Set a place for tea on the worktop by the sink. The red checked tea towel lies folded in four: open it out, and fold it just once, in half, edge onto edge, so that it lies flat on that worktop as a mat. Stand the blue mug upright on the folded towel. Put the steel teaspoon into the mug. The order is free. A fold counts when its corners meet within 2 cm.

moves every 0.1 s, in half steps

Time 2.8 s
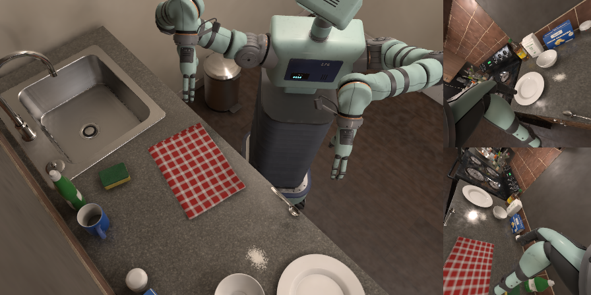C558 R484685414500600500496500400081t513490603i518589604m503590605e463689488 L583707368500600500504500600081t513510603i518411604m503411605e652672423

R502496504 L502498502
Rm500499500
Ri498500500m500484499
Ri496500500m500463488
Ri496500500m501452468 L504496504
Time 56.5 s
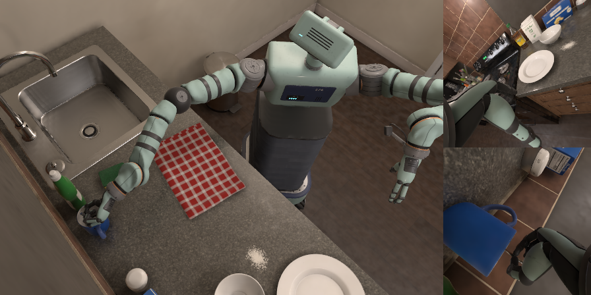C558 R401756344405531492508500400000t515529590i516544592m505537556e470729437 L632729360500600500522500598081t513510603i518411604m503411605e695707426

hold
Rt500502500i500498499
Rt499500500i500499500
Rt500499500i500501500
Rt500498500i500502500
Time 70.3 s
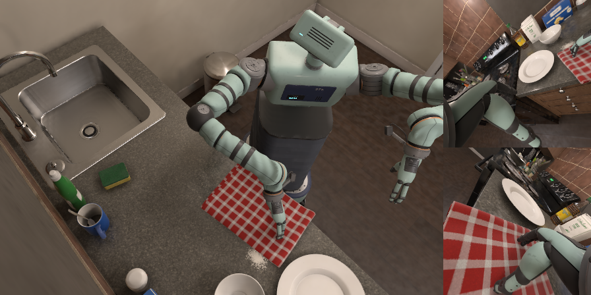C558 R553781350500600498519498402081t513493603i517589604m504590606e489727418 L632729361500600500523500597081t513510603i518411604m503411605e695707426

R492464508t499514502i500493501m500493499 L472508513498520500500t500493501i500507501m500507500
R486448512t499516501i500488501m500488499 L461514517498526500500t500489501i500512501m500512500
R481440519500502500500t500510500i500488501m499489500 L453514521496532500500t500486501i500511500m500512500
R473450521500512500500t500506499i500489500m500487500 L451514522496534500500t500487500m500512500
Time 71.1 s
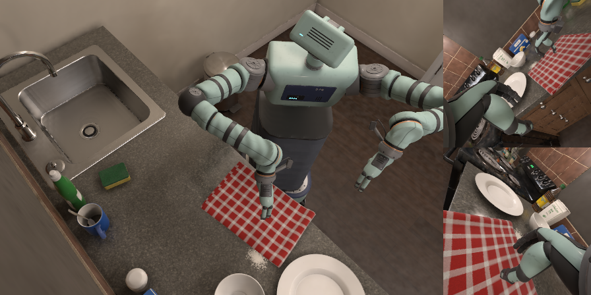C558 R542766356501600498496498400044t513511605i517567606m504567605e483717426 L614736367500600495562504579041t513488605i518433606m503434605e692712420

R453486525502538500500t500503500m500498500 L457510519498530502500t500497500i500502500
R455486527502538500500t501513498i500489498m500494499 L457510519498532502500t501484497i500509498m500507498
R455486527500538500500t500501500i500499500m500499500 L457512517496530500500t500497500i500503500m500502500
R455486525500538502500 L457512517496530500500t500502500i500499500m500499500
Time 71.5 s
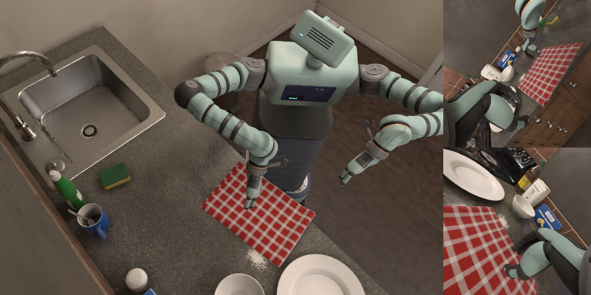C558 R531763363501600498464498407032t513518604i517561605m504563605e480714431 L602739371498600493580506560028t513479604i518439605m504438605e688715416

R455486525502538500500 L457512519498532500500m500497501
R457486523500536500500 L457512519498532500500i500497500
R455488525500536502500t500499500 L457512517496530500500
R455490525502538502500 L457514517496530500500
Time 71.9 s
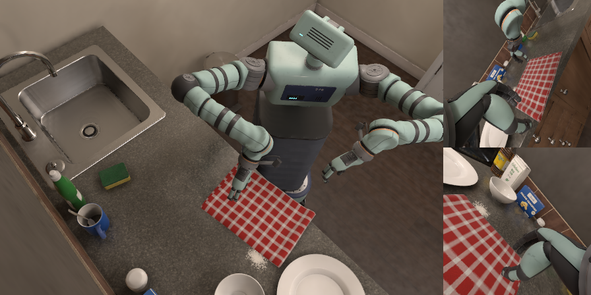C558 R520761368500600498439498421038t513514605i517565606m504564605e477712435 L592743375497600491592507538037t513485604i518436605m503435605e683719411

R455490525502538500500 L455514519498530502500
R457490525500538500500 L455514519498532502500
R457492525500538500500 L457514519496532500500
R455494525502536500500 L457516519496530500500
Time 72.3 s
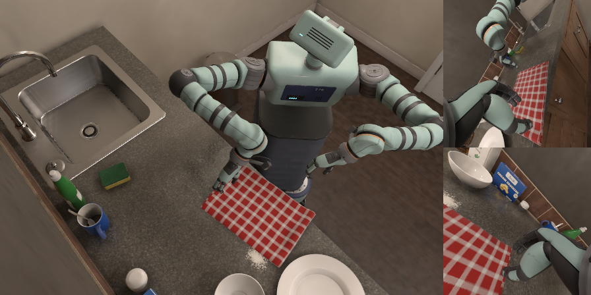C558 R510760373500600498419499442038t513514605i517565606m504564605e475710439 L582747378494599490599507515037t513485604i518435605m503435605e676724406

R455494525502536502500 L455516519496532500500
R457494525500538502500 L455516519496534500500
R457496525500538500500 L455516519496534500500
R455498525500538500500 L453518519496534500500
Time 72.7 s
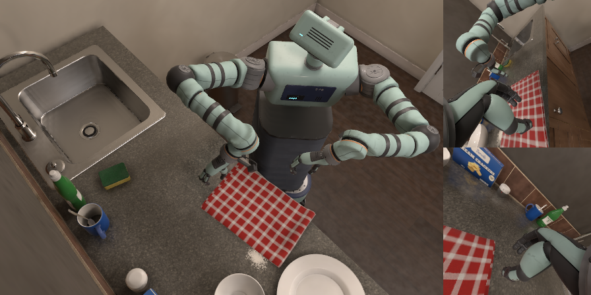C558 R500760378500600499405500467038t513514605i517565606m504564605e473709443 L571751382492599489599507489037t513485604i518435605m503435605e666729402

R455498525500536500500 L453518519496534500500
R457500525502536500500 L453518519496534500500
R457500525502538502500 L453520519496536500500
R457502525500538502500 L453520519496536500500
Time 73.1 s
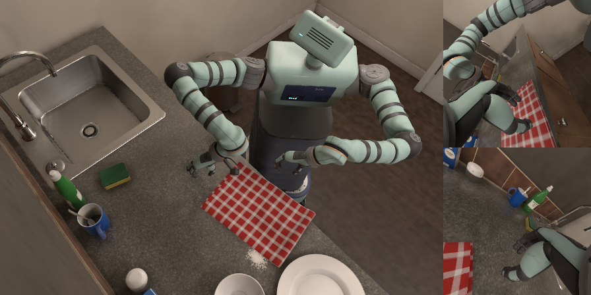C558 R490761384500600499400500496038t513514605i517565606m504564605e471710446 L560756386489599489592506462037t513485604i518435605m503435605e654734399

R457502525500538500500e496496510 L453520521498534500500
R457502525500538500500e498494510 L453520521496534500500
R457504527500536500500e498496508 L453520519496534502500
R457504525500536500500e498496508 L453522519496536502500
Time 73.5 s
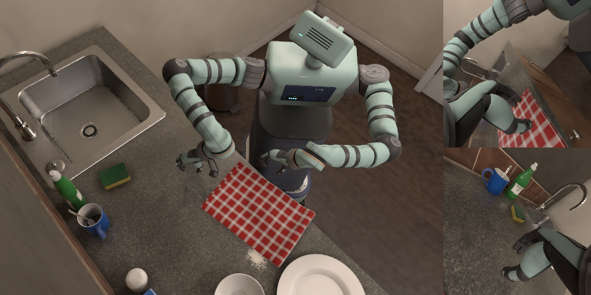C558 R480762389500600499403501524038t513514605i517565606m504564605e470709450 L549761390486599491579505438037t513485604i518435605m503435605e640738398

R457502525502536502500e496502506 L453520519496536500500
R459504525502536502500e494508504 L455520519496534500500
R459504523500536500500e494508504 L455520519496532500500
R463502523500532500500 L461518519496528500500
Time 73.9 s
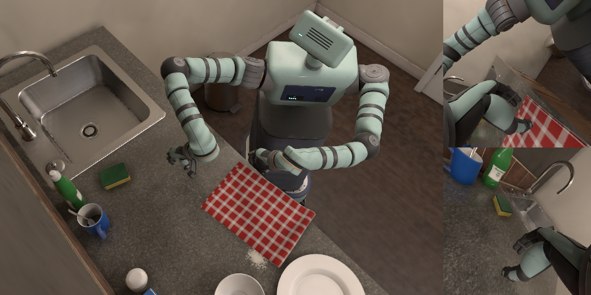C558 R471764393500600499412500548038t513514605i517565606m504564605e468710452 L539766394484598492562504422037t513485604i518435605m503435605e624741402

R469502521500528500500 L465514517496526500500
R474500517500524502500 L470512515496522500500
R478500515500520502500 L476510513496518500500
R482498513500516500500 L482506509498516502500
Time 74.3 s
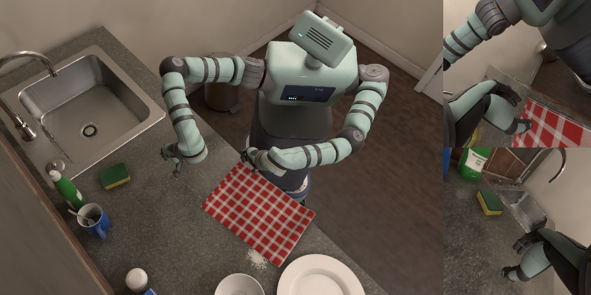C558 R464765397500600499424500565038t513514605i517565606m504564605e467711454 L531770397483598493546502411037t513485604i518435605m503435605e613741406

R486498510500512500500 L486504508498512502500
hold
hold
L504496502
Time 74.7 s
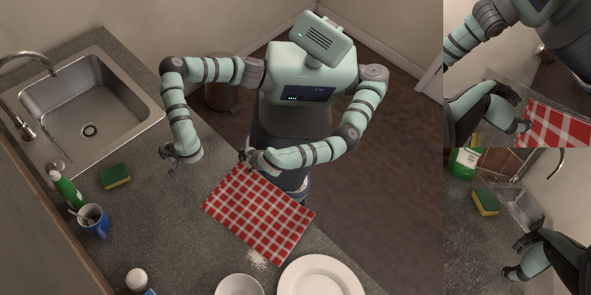C558 R462765398500600500426500568038t513514605i517565606m504564605e467711455 L529770397482598493542501409037t513485604i518435605m503435605e609740408

hold
L502500502
L502518500500500498500
L500534500e492510504
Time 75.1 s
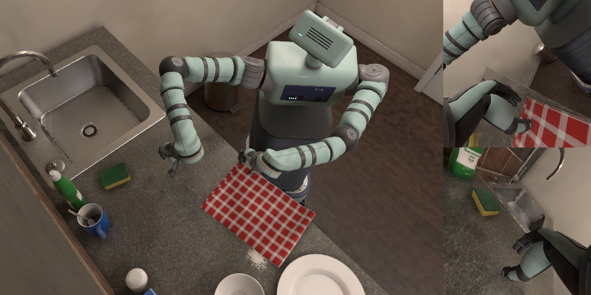C558 R462765398500600500426500567038t513514605i517565606m504564605e467711455 L529773397483598493542501409037t513485604i518435605m503435605e608741409

L500538500e496512502
L502534500e498512502
R502496504 L504526502
L504516504
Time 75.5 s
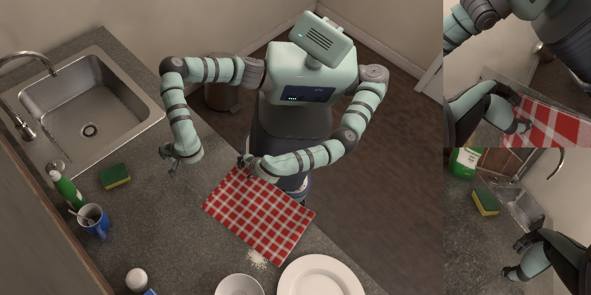C558 R462765398500600500426500567038t513514605i517565606m504564605e466711455 L529781396483598493542501409037t513485604i518435605m503435605e609744409

L502506504
hold
hold
Lt500497500i500502500m500503500
Lt500494500i500504500m500505500
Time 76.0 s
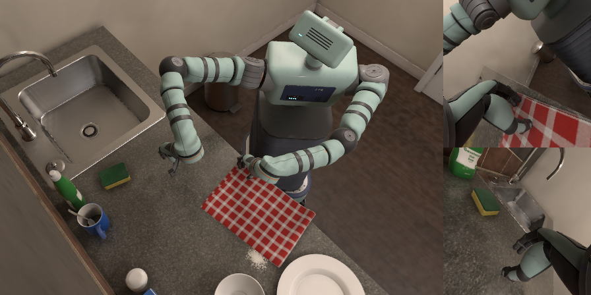C558 R462765398500600500426500567038t513514605i517565606m504564605e466711455 L529781396483598493542501409036t513485604i517436605m504436605e609744409

hold
Lt500495500i500504500m500505500
L504500502t500496500i500504500m500505500
Lt500496500i500504500m500505500
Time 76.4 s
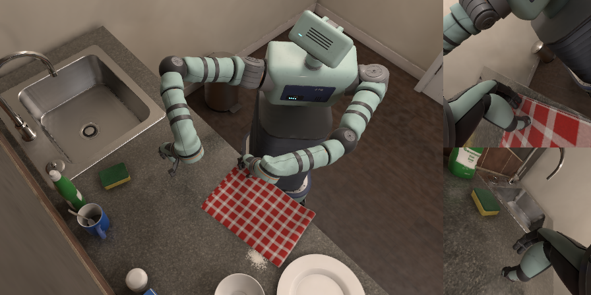C558 R462765398500600500426500567038t513514605i517565606m504564605e466711455 L529781397483598493542501409026t513479604i517439605m504443605e609745409

L504498502t500496500i500504500m500505500
Lt500496500i500505500m500505500
Lt500496500m500505500
Lt500496500i501505500m500505500
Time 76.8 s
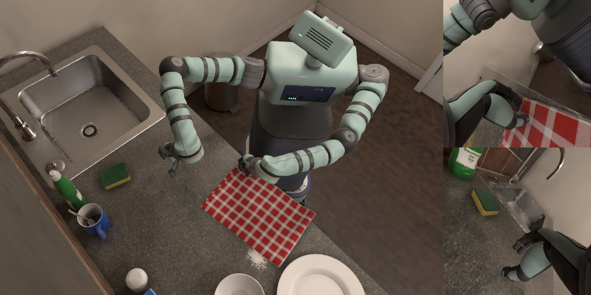C558 R462765398500600500426500567038t513514605i517565606m504564605e466711455 L529781397483598493542501409017t513475605i517442605m504448605e609744408

Lt500496500i501505500m500505500
Lt500496500i500505500m500505500
Lt500495500i500506500m500506500
Lt500495500i500506500m500506500
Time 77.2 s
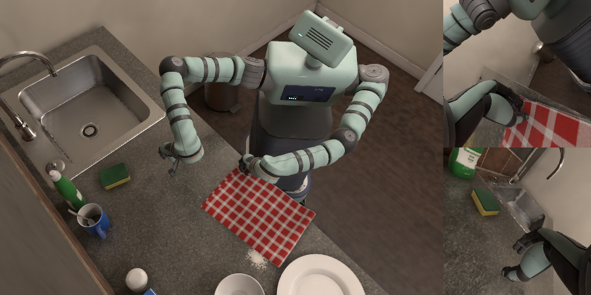C558 R462765398500600500426500567038t513514605i517565606m504564605e466711455 L529781397483598493542501409008t513471605i518447606m504454606e609744408

Lt500495500i500506500m500506500
Lt500495500i500507500m500506500
Lt500495499i500508499m500506499
Lt500494500i500508499
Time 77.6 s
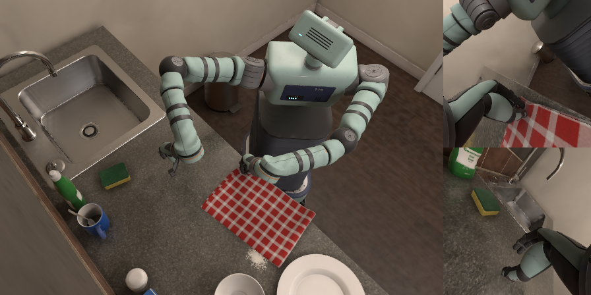C558 R462765398500600500426500567038t513514605i517565606m504564605e466711455 L529781397483598493542501409000t513466605i518452606m503460606e609744408

Li500508499
Lt500495500i500507499
Lt500494499i500507498
Lt500494498i500504499
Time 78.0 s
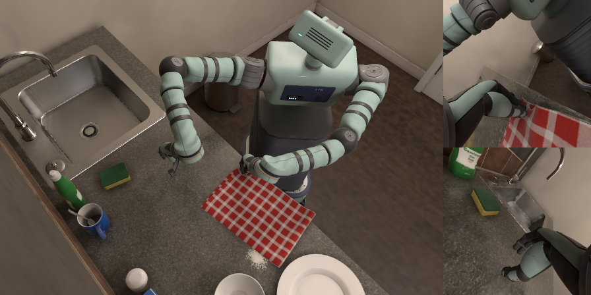C558 R462765398500600500426500567038t513514605i517565606m504564605e467711455 L529781397483598493542501409000t513465606i518458605m503461606e609744408

L504498502t500487496i499507497m500504498
Lt502481494i498510496m501506497
Lt502481493i498511495
hold
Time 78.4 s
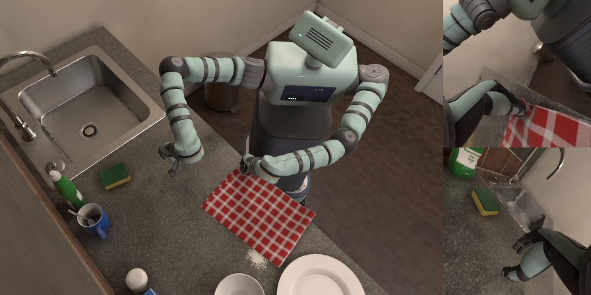C558 R462765398500600500426500567038t513514605i517565606m504564605e466711455 L529781397483598493542501409000t511462605i516458605m504461606e609744408

L502498502
hold
hold
L500500506t503484494
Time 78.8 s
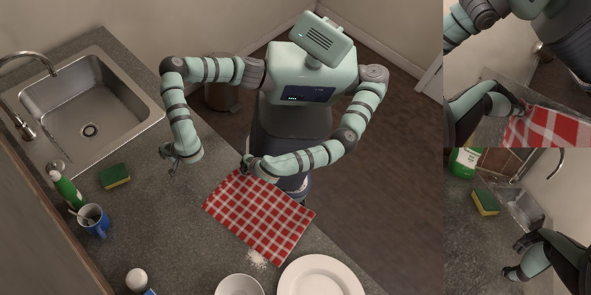C558 R462765398500600500426500567038t513514605i517565606m504564605e466711455 L529781397483598493542501409000t511462605i516457605m504461606e609744408

L500500510t502493497i501504498m499499498
L498498512t501510500i502489501m499488500
L498498512t501519500i501479500m499479500
L498500512t501522499i501479500m500479500
